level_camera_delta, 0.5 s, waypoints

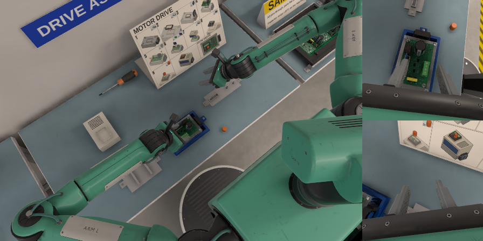R 104 953 539, -60 77 20, 33 1 94, 49. L 8 964 299, 47 78 41, 66 0 -75, 55. Base. Camera 1064, 1 94 34, 100 -1 0

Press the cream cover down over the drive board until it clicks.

R500500500 L363488514502431499555 B500500500
